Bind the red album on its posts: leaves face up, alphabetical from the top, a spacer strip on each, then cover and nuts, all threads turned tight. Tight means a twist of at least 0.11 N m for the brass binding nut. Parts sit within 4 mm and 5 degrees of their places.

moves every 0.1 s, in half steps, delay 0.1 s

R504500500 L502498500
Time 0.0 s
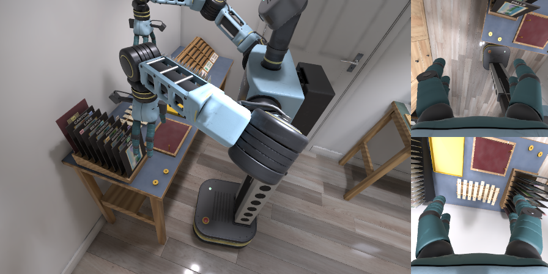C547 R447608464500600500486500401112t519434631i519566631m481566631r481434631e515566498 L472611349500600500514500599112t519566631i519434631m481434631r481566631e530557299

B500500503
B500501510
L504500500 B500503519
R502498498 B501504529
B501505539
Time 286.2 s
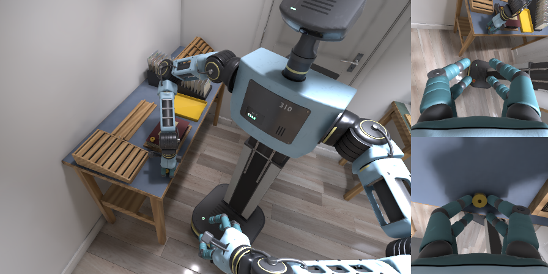C547 R479712383500600500510500600022t519482631i519520631m481519631r481481631e475622452 L519637292469574559549459577031t519524631i519477631m481477631r481523631e612596269

Rt500501500i500498500m500499500r500501500
Rt500504498i500492497m500495498r500505498
Rt500509497i500488496m500491496r500509496
Rt500509497i500487495m500490496r500511496
R502496502i500487496m500492497
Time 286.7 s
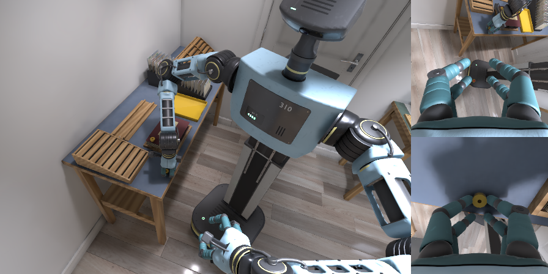C547 R479712383500600500510500600020t519483630i519519631m481514629r481486629e475622452 L519637292469574559549459577031t519524631i519477631m481477631r481523631e612596269

R502492502
R502482502500498500500
R501468506500494500500
R499456516500478500500
R497448536500454500500
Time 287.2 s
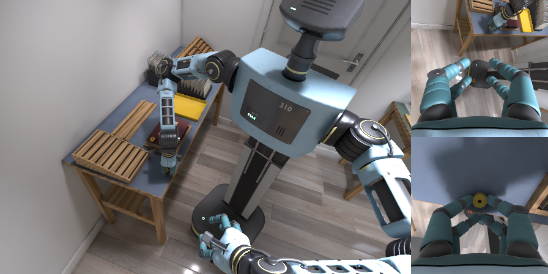C547 R479709384500600500508500600019t519483630i519518631m481507627r481493627e474620452 L519637292469574560549459577031t519524631i519477631m481477631r481523631e612596269

R495446554500430500500
R494444570502410500500
R493448578502398500500
R491454580500394500500
R491464580500392500500
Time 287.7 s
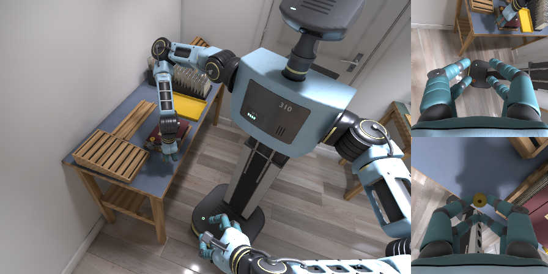C547 R478698395500600500458500591019t519483630i519518631m481507627r481493627e470599457 L519637292469574560549459577031t519524631i519477631m481477631r481523631e612596269

R491476582500390500500
R491488584502390500500
R492494586502392500500
R490500587502404500500
R490506585500422500500
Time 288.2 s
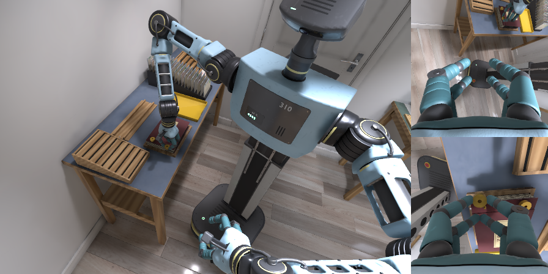C547 R476693412500600500405500532019t519483630i519518631m481507627r481493627e470576456 L519637292469574560549459577031t519524631i519477631m481477631r481523631e612596269

R494512572500446500500
R498516548502470498500
R500514526502486500500
hold
hold
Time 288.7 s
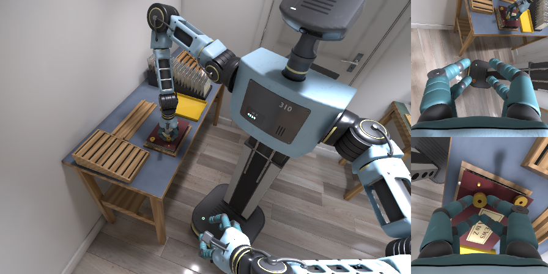C547 R474696425500600500400500494019t519483630i519518631m481507627r481493627e470570453 L519637292469574559549459577031t519524631i519477631m481477631r481523631e612596269

R502500500500500500500
R502498500
hold
hold
hold
R506502482
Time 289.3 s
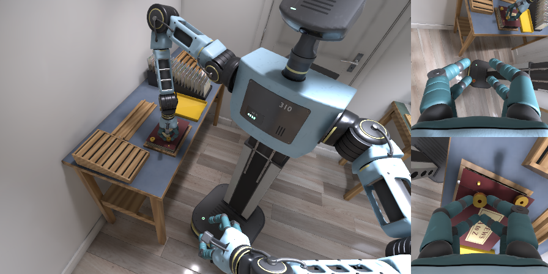C547 R474696426500600500400500493019t519483630i519518631m481507627r481493627e470570453 L519637292469574559549459577031t519524631i519477631m481477631r481523631e612596269

R507504466
R507506464
R506506474
R505508488
R503510494
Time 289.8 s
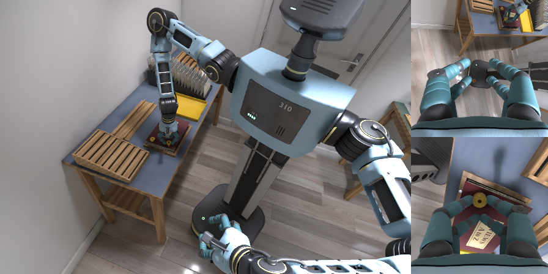C547 R475697420500600500400500493019t519483630i519518631m481507627r481493627e469574454 L519637292469574559549459577031t519524631i519477631m481477631r481523631e612596269

R502510500
R502510500
hold
hold
hold
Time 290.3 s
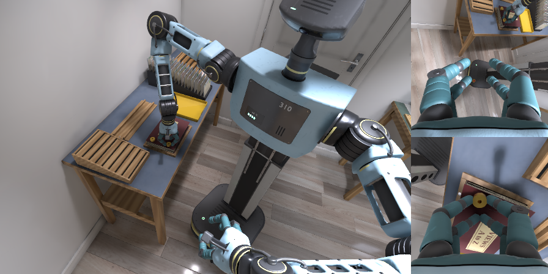C547 R475699420500600500400500493019t519483630i519518631m481507627r481493627e469577455 L519637292469574559549459577031t519524631i519477631m481477631r481523631e612596269

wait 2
R508500501500548500500
R516500501500596500500
R520498496500632500500
R521498492500642500500
R519500488500644500500
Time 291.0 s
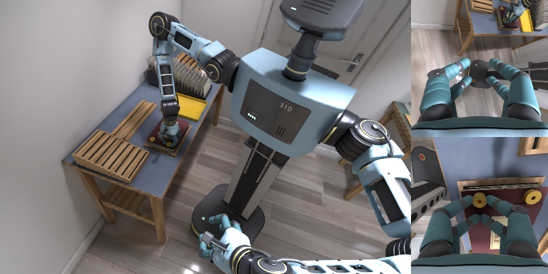C547 R477699420500600500411500546019t519483630i519518631m481507627r481493627e470578457 L519637292469574560549459577031t519524631i519477631m481477631r481523631e612596269

R516500483500646500500
R512500481500646500500
R508500479500646500500
R504500478500646500500
R498500478500646500500
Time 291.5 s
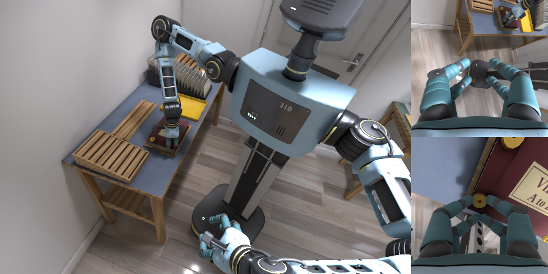C547 R479700416500600500498500600018t519483630i519518631m481507627r481493627e471582460 L519637292469574559549459577031t519524631i519477631m481477631r481523631e612596269

R494500479500646500500
R490500481500646500500
R485498485500646500500
R483498488500646500500
R481500492500646500500
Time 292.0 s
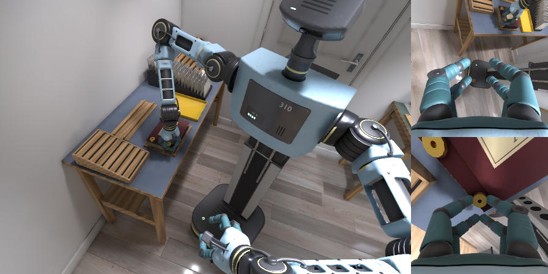C547 R477699412500600500588500548018t519483630i519518631m481507627r481493627e471585460 L519637292469574559549459577031t519524631i519477631m481477631r481523631e612596269

R478500496500644500500
R480500502500644500500
R479498506500646502500
R483498513500646502500
R485498515500638500500
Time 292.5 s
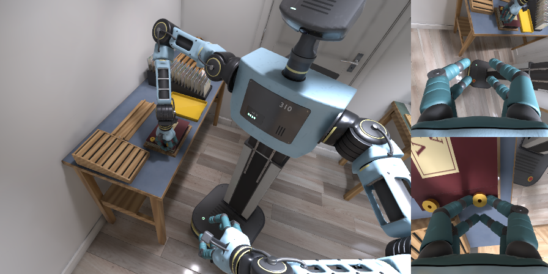C547 R472700412500600500584500445018t519483630i519518631m481507627r481493627e472586461 L519637292469574559549459577031t519524631i519477631m481477631r481523631e612596269

R491500511500598500500
R495500506500552500500
hold
hold
hold
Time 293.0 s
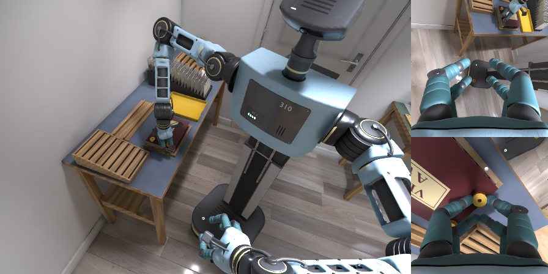C547 R470700414500600500543500410018t519483630i519518631m481507627r481493627e472585461 L519637292469574559549459577031t519524631i519477631m481477631r481523631e612596269

hold
R502498498500494500500t500504499i500493498m500499500r500501500
R506498499500480500500t499500500i500501500m500499500r500499500
R509498493500442502500t500498500i500502500m500502500r500498500
R513496489500402502500t500496500i500504500m500504500r500496500
R519494488500374500500t500496500i500504500m500505500r500495500
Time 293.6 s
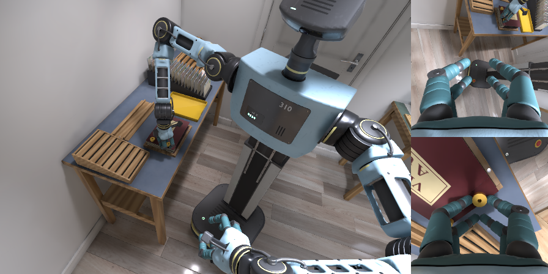C547 R471699413500600500560500420022t519481631i519520631m481508627r481492627e472585461 L519637292469574559549459577031t519524631i519477631m481477631r481523631e612596269

R523494490500362500500
R525496492500360500500i500501500m500506502r500493502
R524498498500360500500m500508503r500492503
R524498502500360500500t500499500m500509503r500491503
R524498506500360500500m500507502r500493502
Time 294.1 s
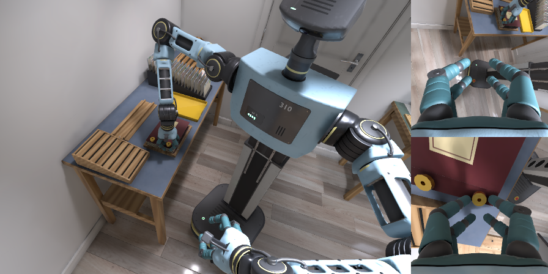C547 R475699411500600500600500508029t519478631i519523631m481516629r481484629e471585460 L519637292469574559549459577031t519524631i519477631m481477631r481523631e612596269

R521498512500358500500m500505501r500495501
R519500516500358500500i500501500m500503501
R516500520500358500500
R512500521500360500500
R506498521500360500500
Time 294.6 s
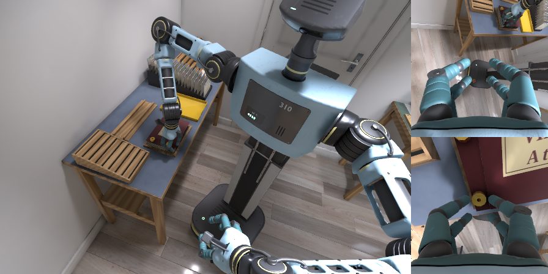C547 R479699414500600500542500591030t519477631i519523631m481522631r481478631e471583460 L519637292469574559549459577031t519524631i519477631m481477631r481523631e612596269

R502498522500360500500
R498498522500360500500
R494500522500358500500
R490500521500358500500
R486500517500358500500
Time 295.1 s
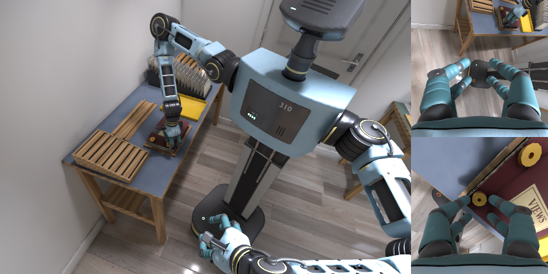C547 R479699418500600500443500582030t519477631i519523631m481523631r481478631e471579458 L519637292469574559549459577031t519524631i519477631m481477631r481523631e612596269

R483498513500360500500
R481498508500360500500
R480498502498360500500
R480500500500358500500
R480500494500358500500e479488462
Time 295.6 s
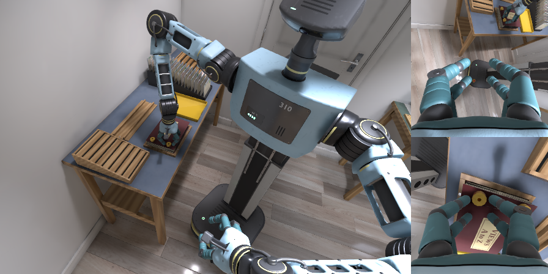C547 R474699420500600500400500491030t519477631i519523631m481523631r481478631e468575454 L519637292469574559549459577031t519524631i519477631m481477631r481523631e612596269

R483502490500358500500e476488454
R485502485500360500500e473490443
R489504483500368500500
R495502488500406500500
R499502494498450500500
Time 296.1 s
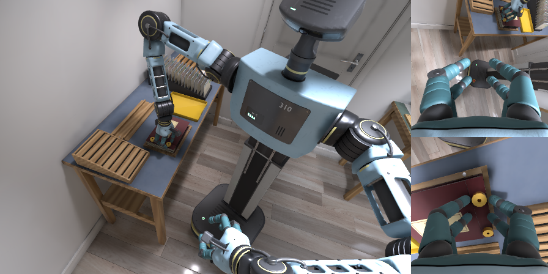C547 R471699418500600500455500411030t519477631i519523631m481523631r481478631e463573445 L519637292469574559549459577031t519524631i519477631m481477631r481523631e612596269

R502500498498482500500
hold
hold
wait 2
R502498500t500504500i500495500m500495500r500504500
R502498500500502500500
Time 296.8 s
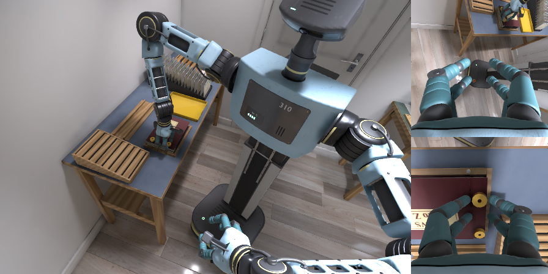C547 R470700417500600500468500405030t519477631i519523631m481523631r481478631e462573442 L519637292469574559549459577031t519524631i519477631m481477631r481523631e612596269

R504498502t500504500i500495500
R504498502500506500500t500504500i500495500m500495500r500504500
R504498502500512500500t500502500i500498500m500499500r500502500
R504498504500524500500t500503499i500495498m500495498r500504499
R507498511500560500500t500506498i500490496m500492497r500508497
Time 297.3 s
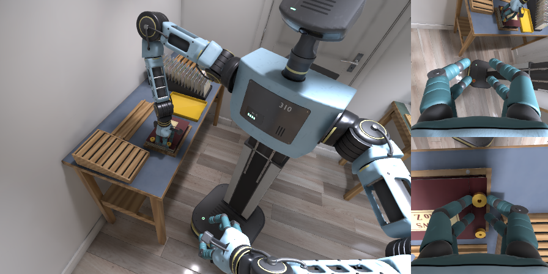C547 R471700417500600500465500406021t519482631i519519631m481517631r481483631e463573442 L519637292469574559549459577031t519524631i519477631m481477631r481523631e612596269

R511500515500598500500t500508497i500487495m500489496r500511496
R517500516500624500500
R521500514500636500500t500508498i500486496m500493498r500507498
R523498510500640500500
R526498506500640500500t500508497
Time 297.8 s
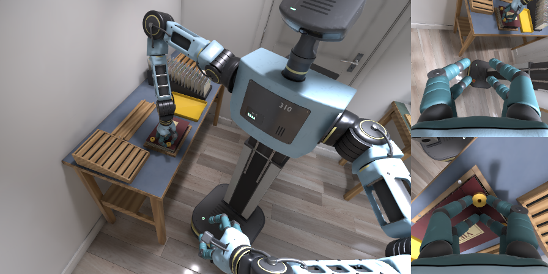C547 R472700420500600500414500450018t519483630i519517631m481507627r481493627e467575451 L519637292469574560549459577031t519524631i519477631m481477631r481523631e612596269

R526500500502640500500t500508497i500486495r500502499
R526500496500640500500
R525500492500640500500
R521500488500640500500
R518498483500640500500
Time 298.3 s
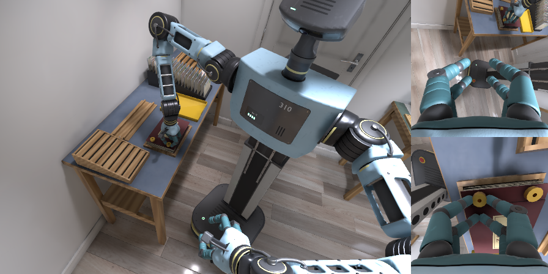C547 R478700420500600500419500558018t518483630i519517631m481506628r481493627e470579458 L519637292469574560549459577031t519524631i519477631m481477631r481523631e612596269

R516498481500640500500
R510500481500642500500
R506500478500642500500
R502500478500640500500
R498498480500640500500
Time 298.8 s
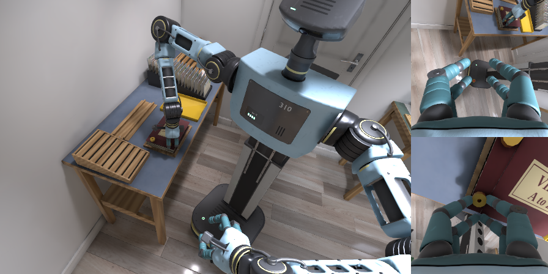C547 R479700416500600500499500600018t518483630i519517631m481506628r481493627e471583460 L519637292469574559549459577031t519524631i519477631m481477631r481523631e612596269

R492498481500640500500
R487498483500640500500
R485500487500640502500
R483500490500640502500
R480500496500642502500
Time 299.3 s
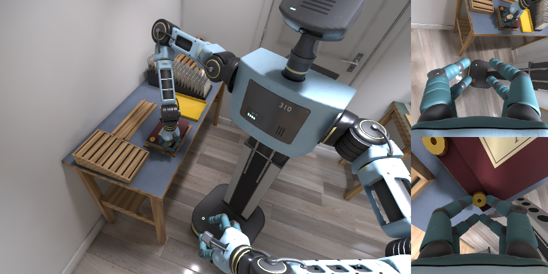C547 R477700412500600500586500551018t518483631i519517631m481506628r481493627e471586460 L519637292469574559549459577031t519524631i519477631m481477631r481523631e612596269

R480498500500642500500
R482498504498642500500
R481498508500640500500
R485498515500640502500
R488500517500632502500
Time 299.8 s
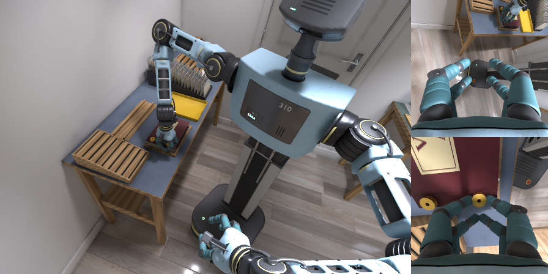C547 R473700412500600500587500451018t518483631i519517631m481506628r481493627e472586461 L519637292469574559549459577031t519524631i519477631m481477631r481523631e612596269

R493500513500594500500
R497498508500550500500
hold
hold
hold
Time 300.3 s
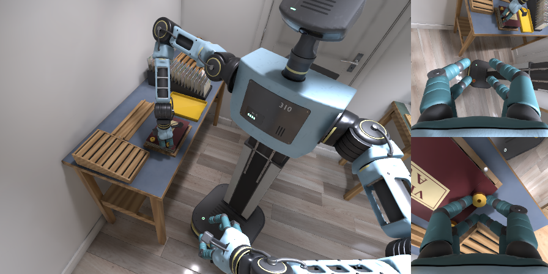C547 R471700414500600500542500409018t518483631i519517631m481506628r481493627e472584461 L519637292469574559549459577031t519524631i519477631m481477631r481523631e612596269

hold
R502500500500494500500t500504499i500493498m500499500r500501500
R502498498500482500500t499500500i500499500m500499500r500499500
R507498493500442500500t500498500i500502500m500502500r500498500
R513496487500400500500t500496500i500504500m500504500r500496500
R519496488500372500500t501494500i500505499m500511501r500491501
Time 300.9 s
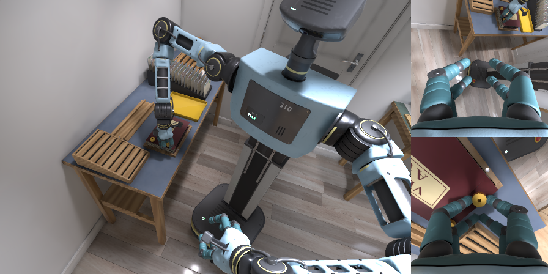C547 R471700413500600500553500415021t518481631i519518632m481507628r481492628e472585461 L519637292469574559549459577031t519524631i519477631m481477631r481523631e612596269

R521494488500360500500t500494500i500505499m500512502r500489502
R525496492500356500500t500498501i500503500m500511503r500490503
R524496496500356500500t500501500i500501500m500508502r500493502
R524498502500356500500r500495501
R523498508500356500500t500501500m500503501r500497501
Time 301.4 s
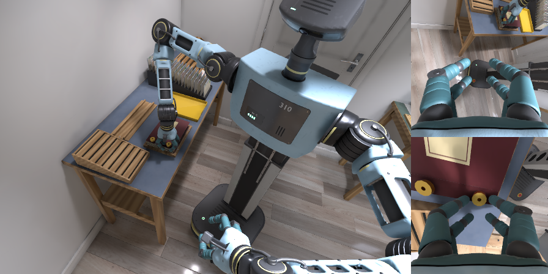C547 R475699411500600500600500499031t518476631i519524631m481520630r481480630e471585460 L519637292469574559549459577031t519524631i519477631m481477631r481523631e612596269

R523500512500356500500
R519500516500356500500
R516498520500356500500m500501500
R512498521500356500500
R506498523500356500500
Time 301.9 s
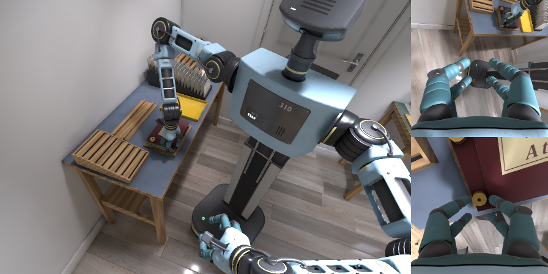C547 R479699413500600500549500587030t518477631i519523631m481523631r481477631e471584460 L519637292469574559549459577031t519524631i519477631m481477631r481523631e612596269

R502500524500356500500
R496500524500354500500
R492500521500354500500
R486498519500356500500
R485498515500356500500
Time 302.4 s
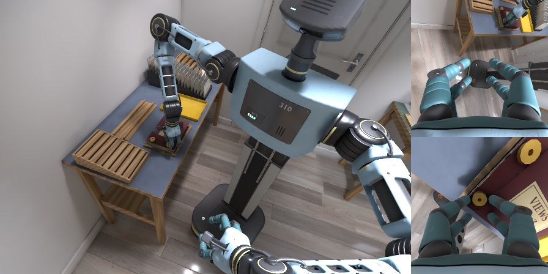C547 R479699418500600500446500584030t518477631i519523631m481523631r481477631e470579458 L519637292469574559549459577031t519524631i519477631m481477631r481523631e612596269

R483498511500356500500
R481500506500356500500
R480500502500356500500
R478500498500356500500
R481500492500354500500e476484456
